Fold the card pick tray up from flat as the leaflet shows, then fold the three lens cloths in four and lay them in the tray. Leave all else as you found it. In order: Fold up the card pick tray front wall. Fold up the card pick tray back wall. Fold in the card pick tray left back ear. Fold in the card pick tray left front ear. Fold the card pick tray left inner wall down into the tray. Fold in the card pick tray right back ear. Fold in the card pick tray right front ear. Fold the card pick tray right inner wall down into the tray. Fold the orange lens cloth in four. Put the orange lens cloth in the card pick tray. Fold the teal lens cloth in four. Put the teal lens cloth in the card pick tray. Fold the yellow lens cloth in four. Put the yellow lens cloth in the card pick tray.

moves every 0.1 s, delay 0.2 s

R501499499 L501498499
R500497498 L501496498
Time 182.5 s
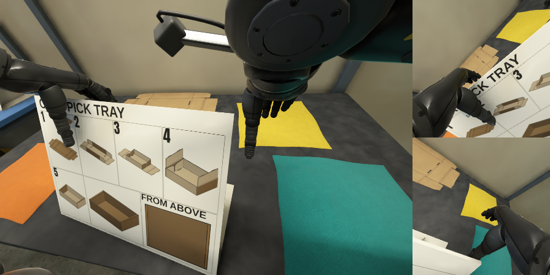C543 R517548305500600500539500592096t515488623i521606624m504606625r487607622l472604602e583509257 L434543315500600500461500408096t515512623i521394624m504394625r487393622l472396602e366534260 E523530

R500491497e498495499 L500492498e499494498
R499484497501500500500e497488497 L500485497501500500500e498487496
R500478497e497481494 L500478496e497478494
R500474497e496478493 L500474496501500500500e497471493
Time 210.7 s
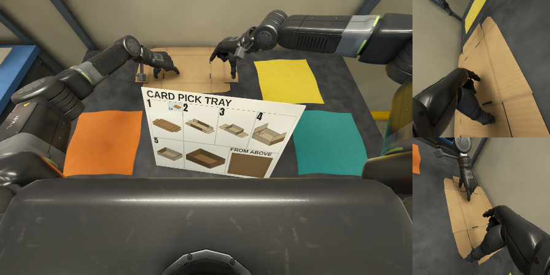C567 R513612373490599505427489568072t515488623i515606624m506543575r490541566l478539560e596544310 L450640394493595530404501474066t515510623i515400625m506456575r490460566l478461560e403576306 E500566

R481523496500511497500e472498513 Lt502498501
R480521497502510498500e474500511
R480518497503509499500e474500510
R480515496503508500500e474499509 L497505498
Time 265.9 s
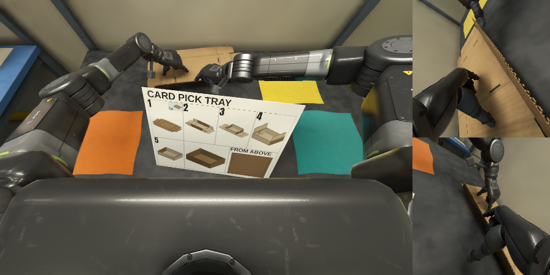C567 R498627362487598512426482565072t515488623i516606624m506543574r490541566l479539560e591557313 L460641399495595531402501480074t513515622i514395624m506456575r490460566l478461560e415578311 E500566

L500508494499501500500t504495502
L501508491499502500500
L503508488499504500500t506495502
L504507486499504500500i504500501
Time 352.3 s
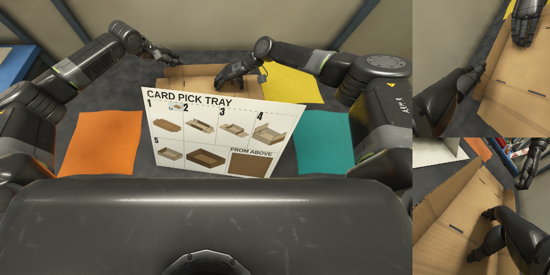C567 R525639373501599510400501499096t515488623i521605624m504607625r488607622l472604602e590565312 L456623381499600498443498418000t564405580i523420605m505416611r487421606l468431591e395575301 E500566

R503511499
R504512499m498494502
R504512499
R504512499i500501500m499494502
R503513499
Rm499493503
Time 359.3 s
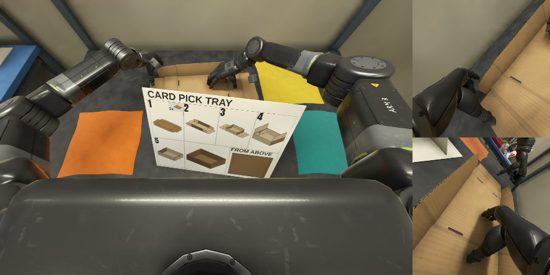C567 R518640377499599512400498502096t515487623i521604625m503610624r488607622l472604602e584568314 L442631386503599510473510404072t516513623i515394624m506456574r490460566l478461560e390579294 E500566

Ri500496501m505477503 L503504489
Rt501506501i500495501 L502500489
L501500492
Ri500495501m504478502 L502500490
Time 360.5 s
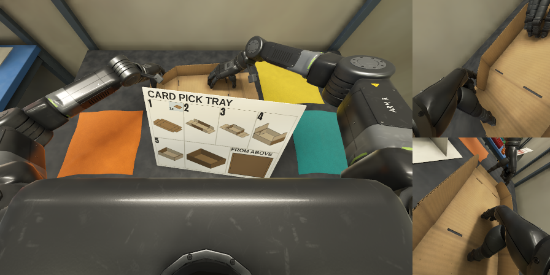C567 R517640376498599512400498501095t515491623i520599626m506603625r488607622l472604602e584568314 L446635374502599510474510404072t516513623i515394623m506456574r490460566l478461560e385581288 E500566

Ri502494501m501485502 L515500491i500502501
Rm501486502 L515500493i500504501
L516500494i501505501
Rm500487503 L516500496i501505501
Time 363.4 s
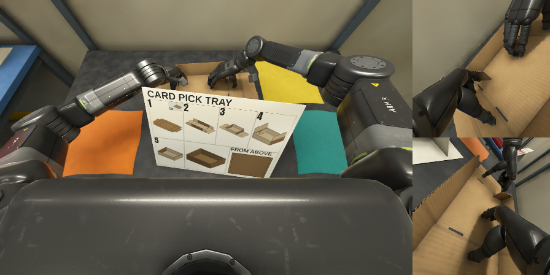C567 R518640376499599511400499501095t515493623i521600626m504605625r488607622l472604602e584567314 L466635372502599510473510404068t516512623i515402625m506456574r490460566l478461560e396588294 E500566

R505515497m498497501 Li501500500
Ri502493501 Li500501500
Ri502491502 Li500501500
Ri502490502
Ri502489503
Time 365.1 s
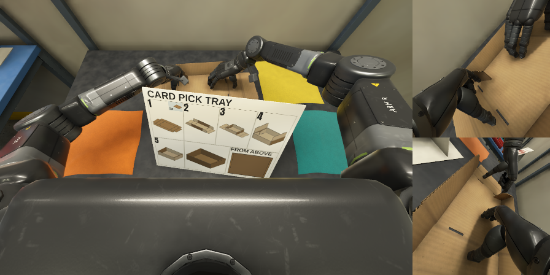C567 R518640376499599511400499501096t516492623i521600626m504606625r488607622l472604602e584567314 L466635374502599510474510404067t516512623i515405626m506456574r490460566l478461560e397588295 E500566

L503500505
hold
hold
hold
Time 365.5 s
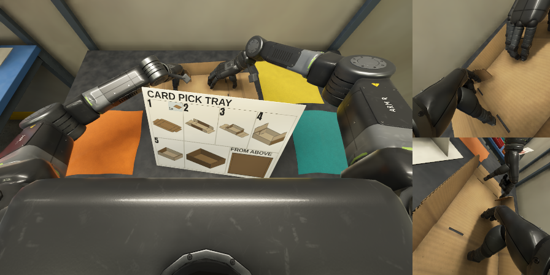C567 R518640376499599511400499501096t516492623i521600626m504606625r488607622l472604602e584567314 L467636375502599510474510404066t516512623i516405626m506456574r490460566l478461560e399588297 E500566

hold
L494499493500501499500i500500501e490496495
Rt501500500 L487499486e482495489
L480499483e477494484
L477499486
Rm498500501 L475499492499500497500i499493498
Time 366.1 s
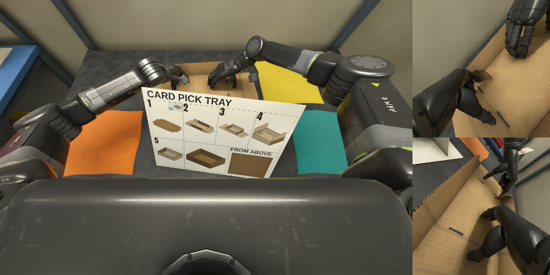C567 R517640376499599511400499501096t516492623i521600626m504606625r488607622l472604602e584567314 L465635373503599510474511404067t516512623i516405627m506456574r490460566l478461560e396587295 E500566

L476498496499501494500i499490497
L478492499500505491500i499491497
L481485499503508488500i500495498
L482479500505510486500
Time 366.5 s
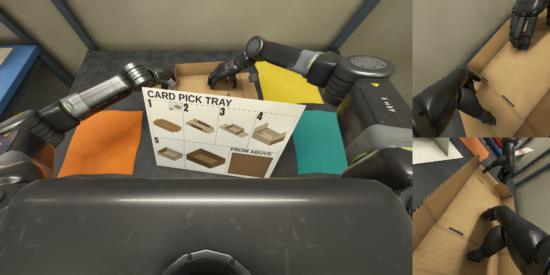C567 R518640376499599511400499501096t516492623i521600626m504606625r488607622l472604602e584567314 L456635369507599510474511404069t516512623i515400625m506456574r490460566l478461560e388585288 E500566

L484479499506510486500
L488483497505512488500i500499500
L494489492503514491500
L497491490502516493500
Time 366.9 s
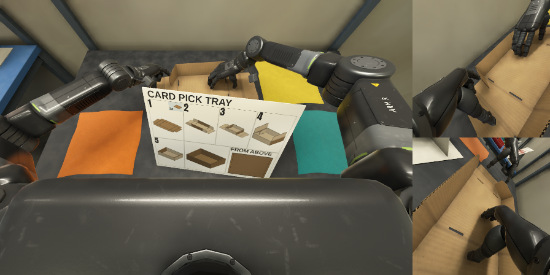C567 R518640376499599511400499501096t516492623i521600626m504606625r488607622l472604602e584567314 L450628369525596513465522409072t516512623i515395623m506456574r490460566l478461560e379579281 E500566

L498492490502516493500
L498492490502517493500
L499492489502517493500
L500491489502517493500
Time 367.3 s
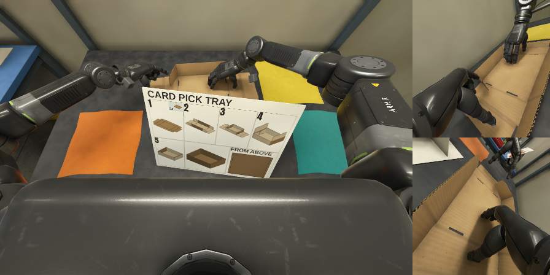C567 R518640376499599511400499501096t516492623i521600626m504606625r488607622l472604602e584567314 L448624365537592511451529418072t516512623i515394623m506456574r490460566l478461560e375574278 E500566

L500492489502517493500
Rm498501501 L499492489502517493500
L500492488503517494500
L507494482504517497500e501503500
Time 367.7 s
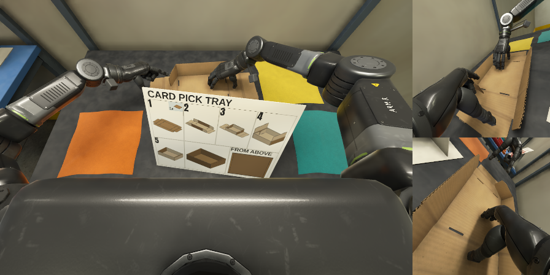C567 R518640376499599511400499501096t516492623i521600626m504606625r488607622l472604602e584567314 L448621361547588504437537431072t516512623i515394623m506456574r490460566l478461560e375577275 E500566

L515497474506518500500
Ri502491502 L519499469506518503500
L520499468507518504500
Rt501500500 L520500468507518504500
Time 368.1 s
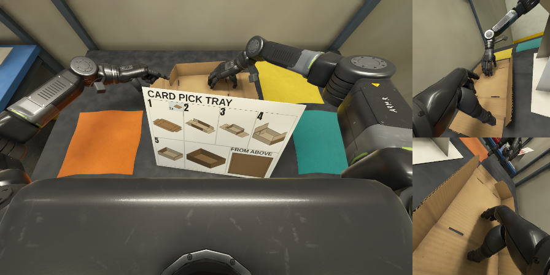C567 R518640376499599511400499501096t516492623i521600626m504606625r488607622l472604602e584567314 L450618353551586498425543449072t516512623i515394623m506456574r490460566l478461560e376579275 E500566

L521502470506517503500
L526510480503512502500
Rm498501500 L529518492
L523516499
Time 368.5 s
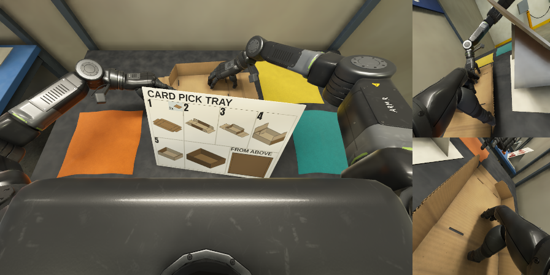C567 R518640376499599511400499501096t516492623i521600626m504606625r488607622l472604602e584567314 L457619341546589495414543473072t516512623i515394623m506456574r490460566l478461560e375580274 E500566

hold
L502501501
Rm500500501
Rt500499500
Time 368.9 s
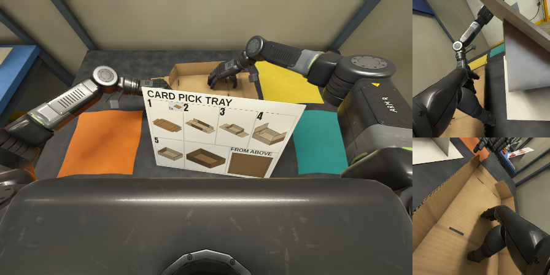C567 R518640376499599511400499501096t516492623i521601626m503607625r488607622l472604602e584567314 L465624338545589493412543477072t516512623i515394623m506456574r490460566l478461560e379584276 E500566

hold
L503501504
Rm501500500 L508501508501500501500e505499508
L510502513
L508501516
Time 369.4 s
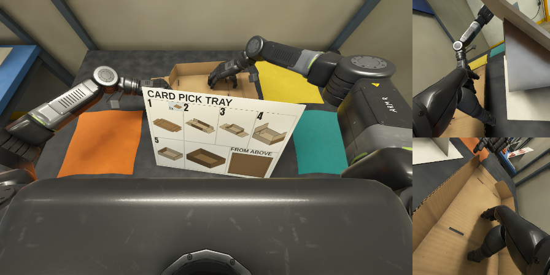C567 R518640376499599511400499501096t516492623i521600626m503607625r488607622l472604602e584567315 L465624339545589493413543477072t516512623i515394623m506456574r490460566l478461560e379584276 E500566

L504503516
L501502516t499500500
L498502515
L494502514
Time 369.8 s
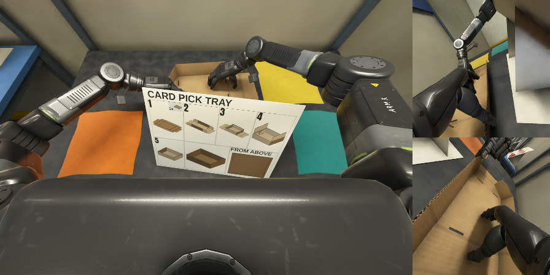C567 R518640376499599511400499501096t516492623i521600626m503607625r488607622l472604602e584567314 L468625344545589494412542478072t516513623i515394623m506456574r490460566l478461560e382585281 E500566

Rm501499501 L493502515
L495502517
Rm502499501 L499501519t498500500
Rm502499500 L502501519
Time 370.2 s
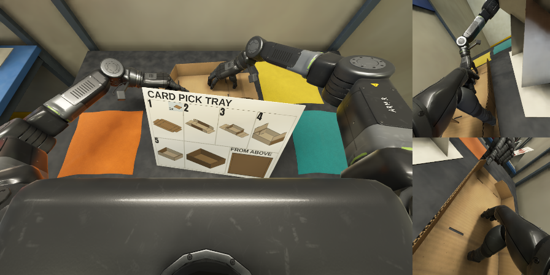C567 R518640376499599511400499501096t516492623i521600626m503607625r488607622l472604602e584567315 L465626350545589494412542477072t516512623i515394623m506456574r490460566l478461560e385586284 E500566

Ri501491502 L503501515
hold
L501500503t498500500
Rm501498501
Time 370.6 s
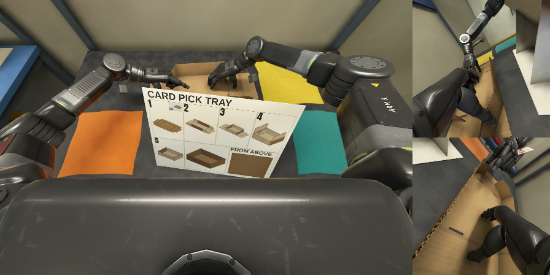C567 R518640376499599511400499501096t516492623i521600626m504607625r488607622l472604602e584567314 L466626356545589494412542477072t516512623i515394623m506456574r490460566l478461560e389587288 E500566

Lt498500500
hold
Lt498500500
Ri500491502
Rt499500500 L501499501
Rm501497501
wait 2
L501500501
L503500504
Ri500492502 L507501511t498499500
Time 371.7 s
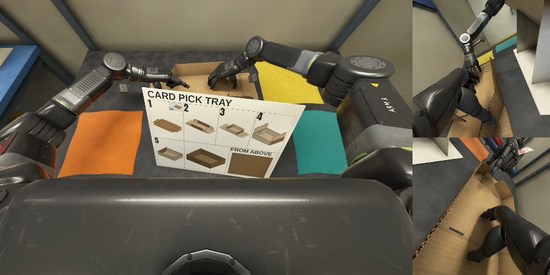C567 R518640376499599511400499501096t516492623i521600626m504607625r488607622l472604602e584568314 L466626356545589494412542477072t515513623i515394623m506456574r490460566l478461560e389587288 E500566

L511502516
L513502516
Ri501493501 L515501514e513499514
Ri501494501 L516501511t499499500
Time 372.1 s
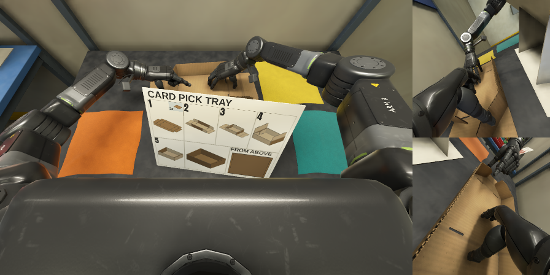C567 R518640376499599511400499501096t515492623i521600626m504607625r488607622l472604602e584568315 L468627359545589494412542477072t515512623i515394623m506456574r490460566l478461560e392587291 E500566

Ri501495501 L518501508
Rt500501500 L519501505
L519502503
L517502501t500499500
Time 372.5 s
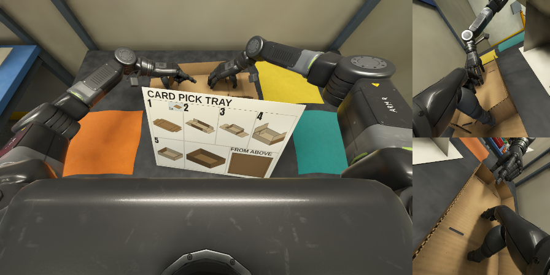C567 R518640376499599511400499501096t515492623i521600626m504607625r488607622l472604602e584567314 L474627363545589494412542477072t514513623i515394623m506456574r490460566l478461560e397587296 E500566

Rm501496501 L516501499
L515500497
L514500496t501498500
Ri500493501 L513501495
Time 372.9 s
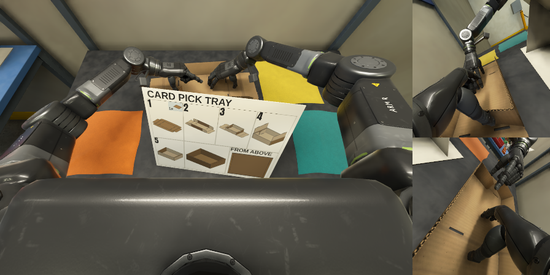C567 R518640376499599511400499501096t516492623i521601626m504607625r488607622l472604602e584567314 L480627364544589494412542477072t514513622i515394623m506456574r490460566l478461560e400588298 E500566

Rm501495501 L511501494t501498500
L509501494t501496501
Rt501500500m502495501 L506500495
Ri500491502 Lt501496501
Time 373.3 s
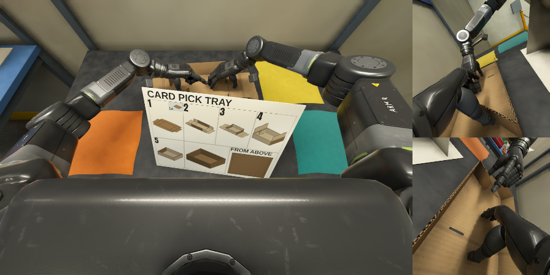C567 R518640376499599511400499501096t516492623i521601625m504607625r488607622l472604602e584567314 L485628362544589494412542478071t515511622i515394623m506456574r490460566l478461560e401589298 E500566

Ri500490503
hold
Ri500491502
hold
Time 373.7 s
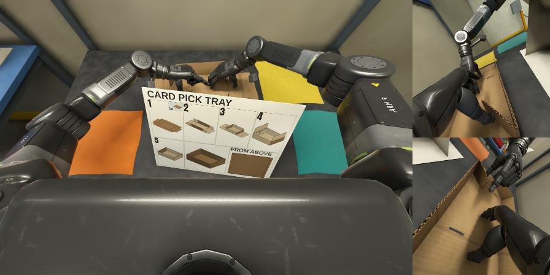C567 R518640376499599511400499501096t516492623i521601626m504607625r488607622l472604602e584567314 L486628360544589494412542478068t516508623i515394623m506456574r490460566l478461560e401589297 E500566

Ri500493501
L495500505499499500500
Ri501493501 L488499510
L480498512e497494502
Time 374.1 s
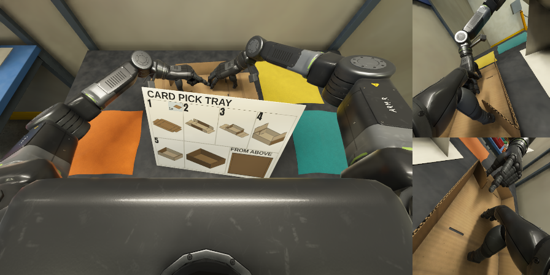C567 R518640376499599511400499501096t516491622i521600626m504606625r488607622l472604602e584567314 L486628360544589494412542478067t516508623i515394623m506456574r490460566l478461560e401589297 E500566

L475498509e493494499
Ri500491502 L472498503t500503500e488495495
Ri500490502 L471497498t499505500e485496491
L469494497e484495491
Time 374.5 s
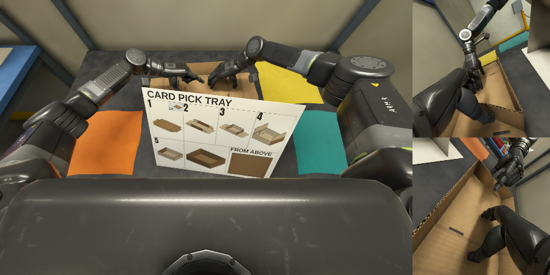C567 R518640376499599511400499501096t516491622i521601625m504606625r488607622l472604602e584567314 L480628364544589494412542476067t516507623i515394623m506456574r490460566l478461560e400588297 E500566

L468491500e486493492
L468490502e487492494
Rm501496501 L467490503t500499501i500507502
L464494506500495502500t500493501i500513502
